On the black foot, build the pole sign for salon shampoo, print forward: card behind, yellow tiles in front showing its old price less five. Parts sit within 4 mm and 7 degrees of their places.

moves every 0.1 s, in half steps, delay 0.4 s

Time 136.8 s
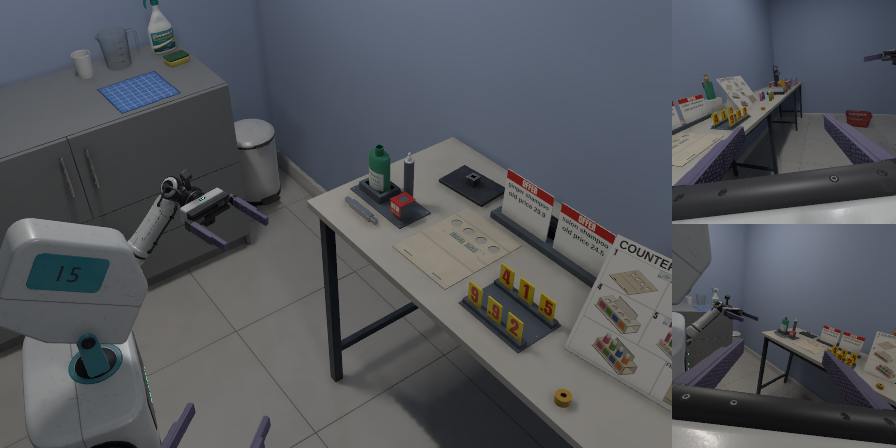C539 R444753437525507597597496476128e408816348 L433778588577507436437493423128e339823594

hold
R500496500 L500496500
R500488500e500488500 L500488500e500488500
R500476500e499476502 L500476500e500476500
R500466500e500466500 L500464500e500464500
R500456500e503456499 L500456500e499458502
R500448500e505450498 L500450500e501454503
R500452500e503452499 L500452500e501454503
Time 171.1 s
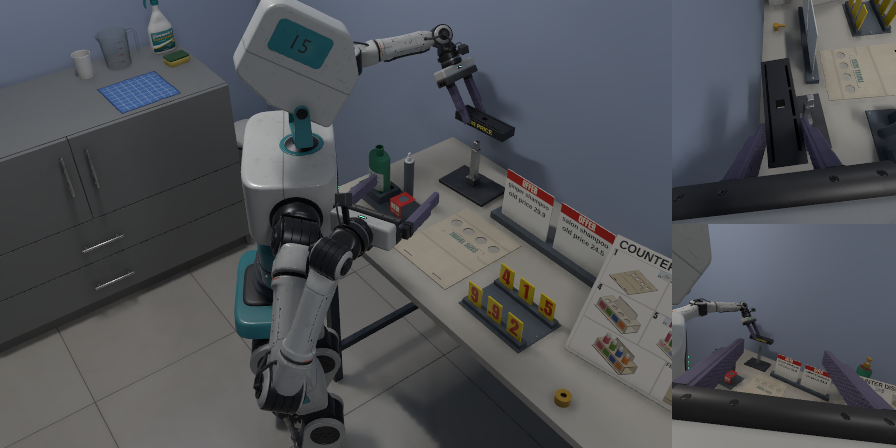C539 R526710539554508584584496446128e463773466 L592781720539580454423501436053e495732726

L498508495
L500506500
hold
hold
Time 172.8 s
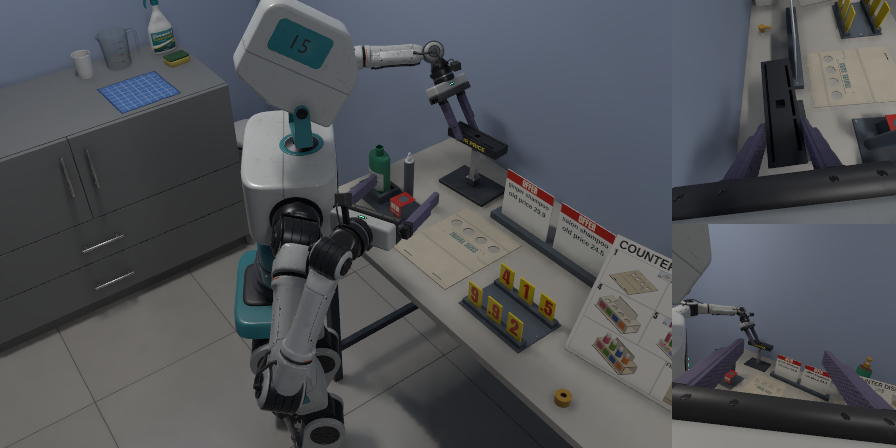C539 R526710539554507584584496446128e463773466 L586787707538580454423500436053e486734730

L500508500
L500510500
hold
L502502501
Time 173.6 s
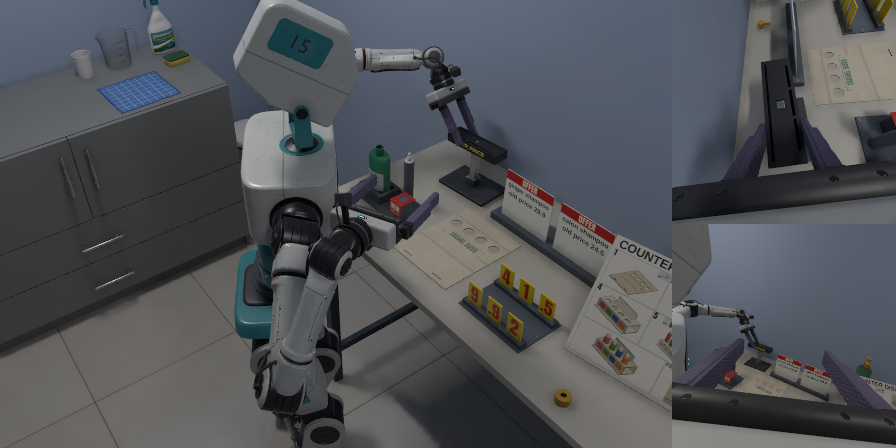C539 R526710539554507584584496446128e463773466 L586791707538580454423500436053e486736730

hold
hold
hold
hold
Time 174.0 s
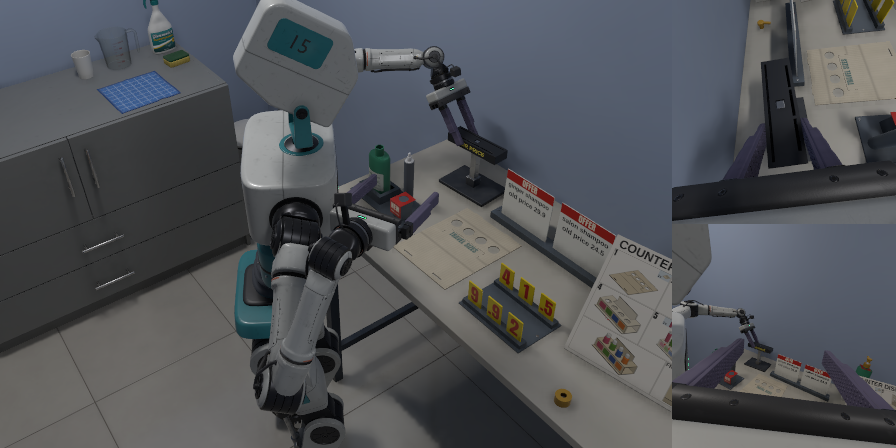C539 R526710539554507584584495446128e463773466 L586791707538580454423500436053e486736730

hold
hold
L500490500498500499500
L500478500
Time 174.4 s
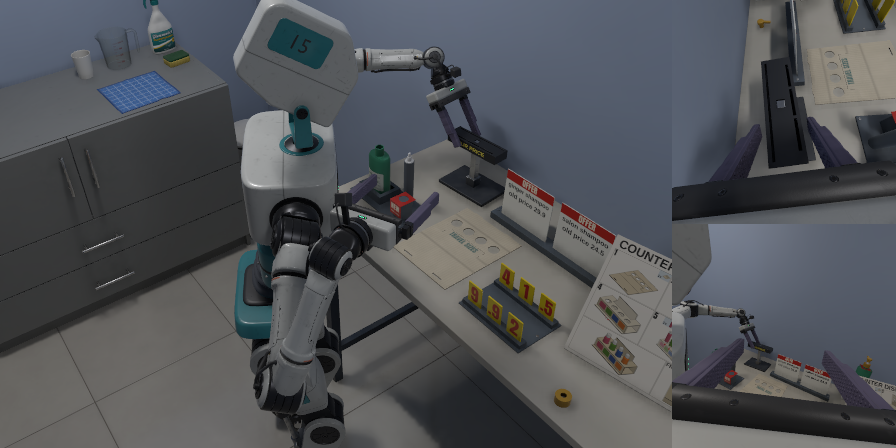C539 R526710539554507584584496446128e463773466 L586792707538580454423500436074e486736730

L499466502
L499458497
L504456478497502497500
L508460454493502495500
L513466428493502495500e505488498
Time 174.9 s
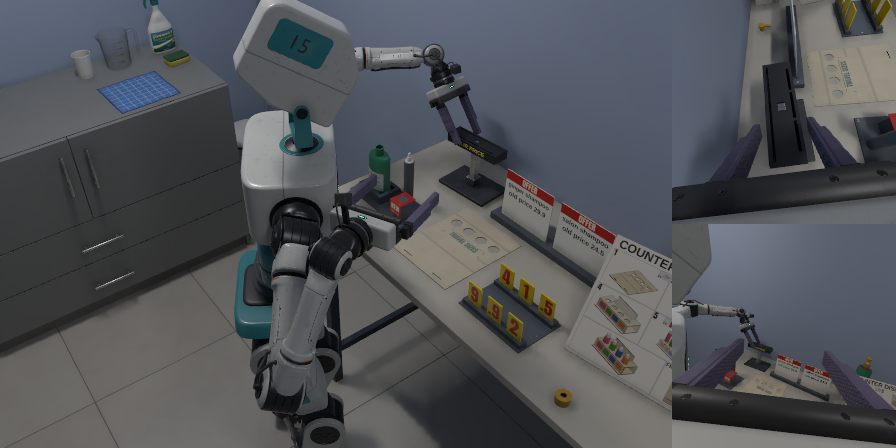C539 R526710539554507584584496446128e463773466 L586788707539580453423500436074e486735730

L514472405493502495462e508486496
L516480395495502496500
L515488397495502496500
L516490395495502496500
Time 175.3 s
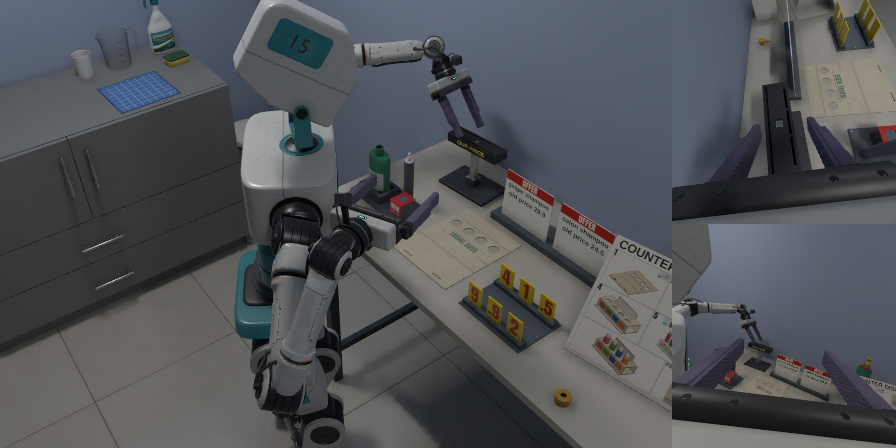C539 R526710539554507584584496446128e463773466 L588779701540577451422500437074e486734730

L516492395495502496500
L514494395495502496500e533488484
L514498395495502496500e536486481
L516500395495502496500e542488477
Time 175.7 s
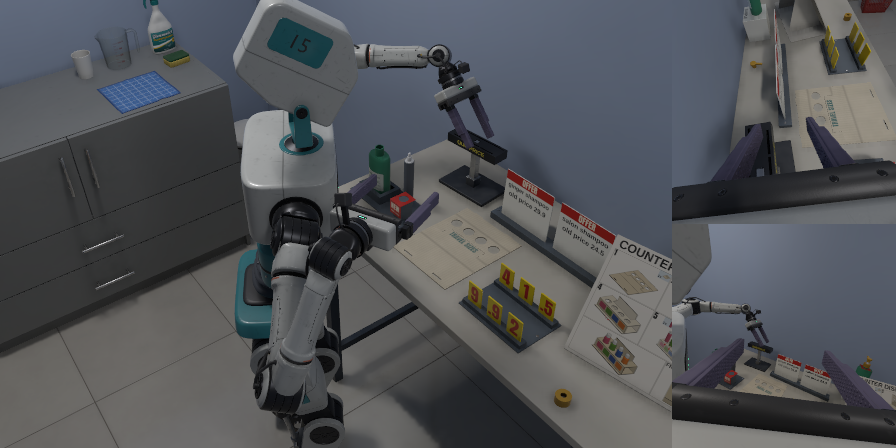C539 R526710539554508584584496446128e463773466 L591775678541574447421500438060e489731728

L516506395495502496500e546488472
L515508397495502496500e547486468
L515510397495502496500
L515512397495500496500
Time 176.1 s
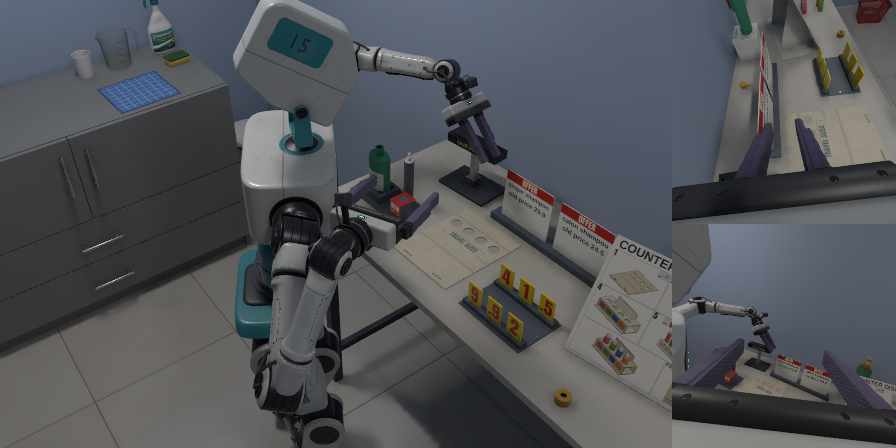C539 R526710539554508584584496446128e463773466 L594774654543572445421500439036e497729725

L515518397495500496500
L515520397495502496500
L515522399495502496500
L516526400495502496500e552492436
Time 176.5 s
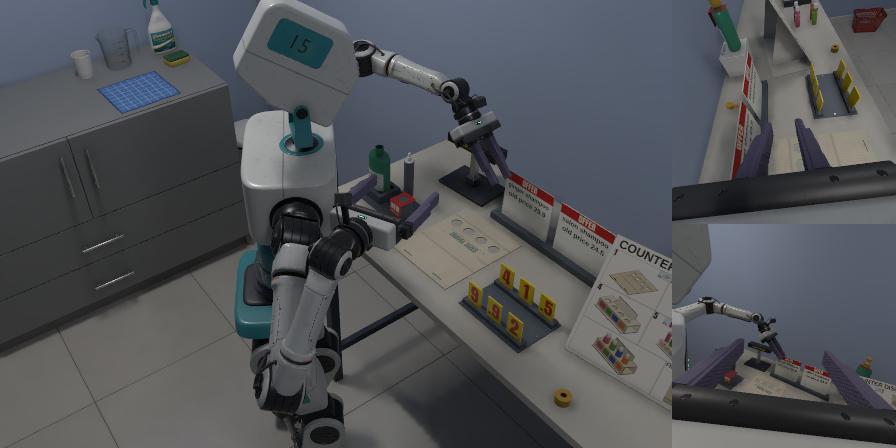C539 R526710539554508584584496446128e463773466 L598776631543569442420500440036e508726717

L516528400495500496500
L518530402495500496500
L520532403495502496500
L523536404495502496500
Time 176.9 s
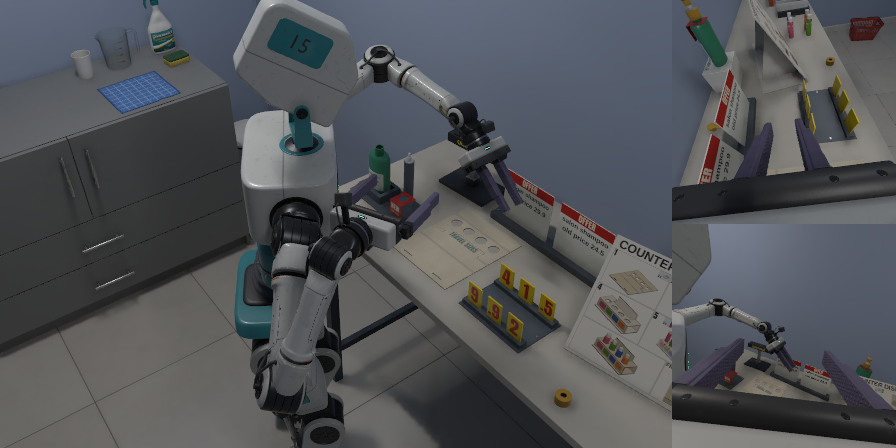C539 R526710539554508584584496446128e463773466 L601781608544565439419500441036e520725706

L525536407495500496500
L528540408495500496500
L533542414495500496500e527536412
L536542424497500497500e518544419
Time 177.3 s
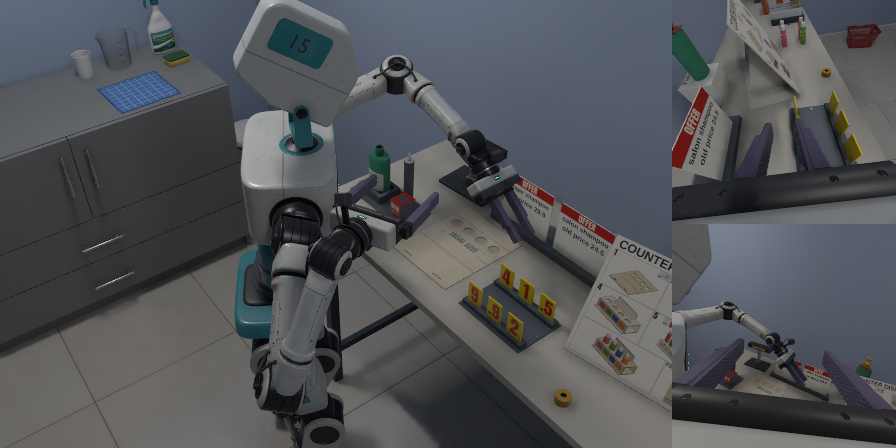C539 R526710539554508584584496446128e463773466 L606788586545562436418500442036e531725689

L533538435498500495500
L526530456
L521518478499500497500
L511508493
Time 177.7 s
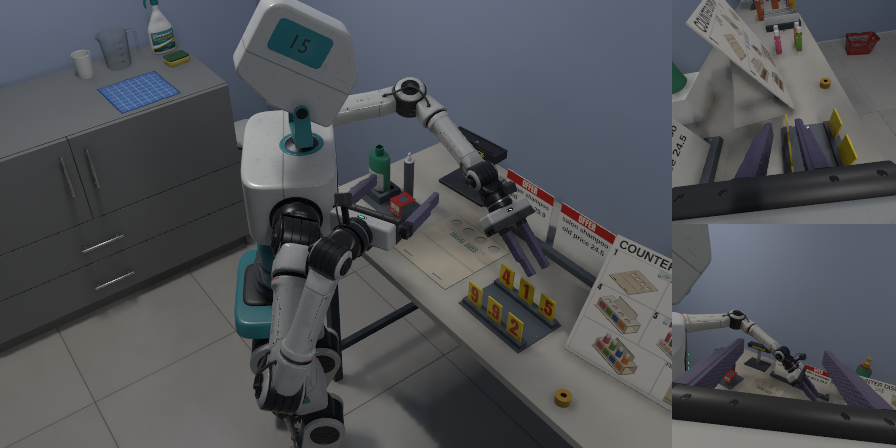C539 R526710539554508584584496446128e463773466 L612797566546559433418499443036e538732670

hold
L502500501
hold
hold
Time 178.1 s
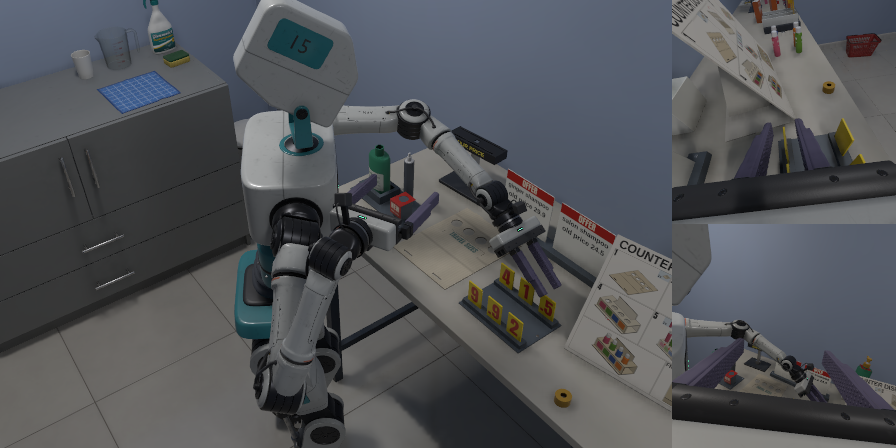C539 R526710539554508584584496446128e463773466 L616803557547557433418500443036e540742659

L502510501500500500486
L502522501
L504536499
L505542498499498502500
L503538497
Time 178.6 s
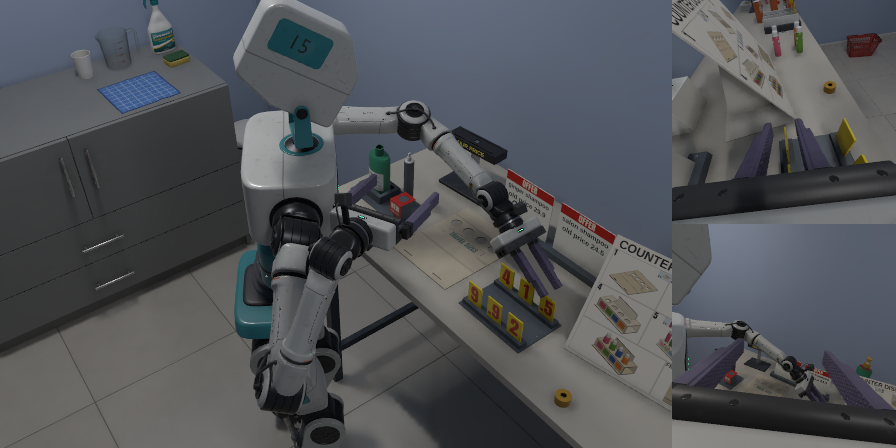C539 R526710539554507584584496446128e463773466 L617803557547557433418501443036e540743658

L503524499
L502510501
hold
hold
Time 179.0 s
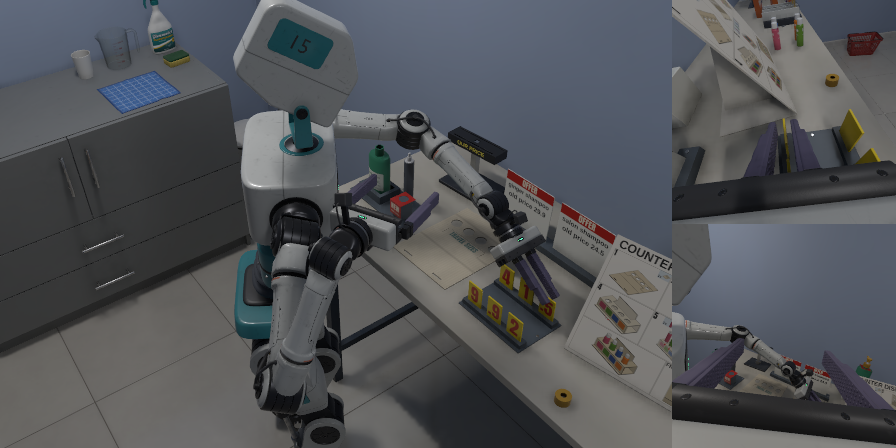C539 R526710539554507584584496446128e463773466 L617811557547558433418499443022e540749657

L500500500500500500478
hold
hold
hold
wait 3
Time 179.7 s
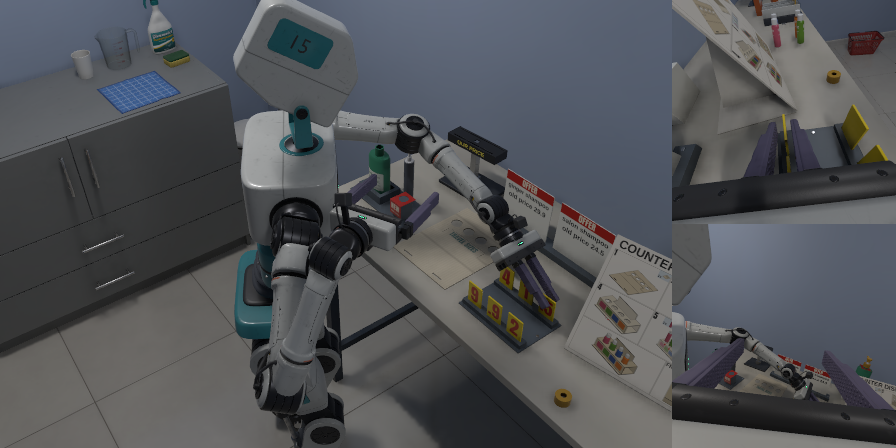C539 R526710539554507584584496446128e463773466 L618813557547557433418500443022e539751656

hold
L500494500
L500486500
L500476500
L500466500
L501448503
